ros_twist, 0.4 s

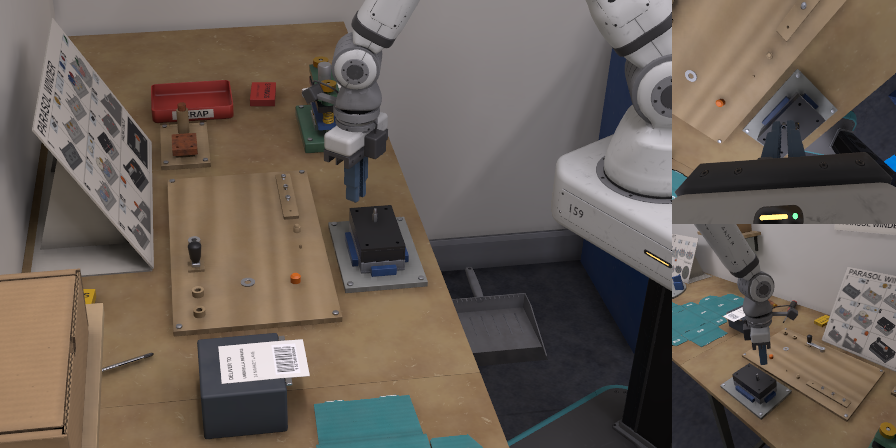R 389 -304 105, -1 0 -100, -94 -33 1, 8. Base. Camera 1316 889 1020, -50 -67 -54, -80 60 0

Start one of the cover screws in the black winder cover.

twist: {linear: {x: -0.036, y: 0.168, z: -0.027}, angular: {x: 0.00, y: 0.00, z: 0.00}}
gripper: {position: 0.007}
cmd_vel: {linear: {x: 0.000, y: 0.000}, angular: {z: 0.000}}
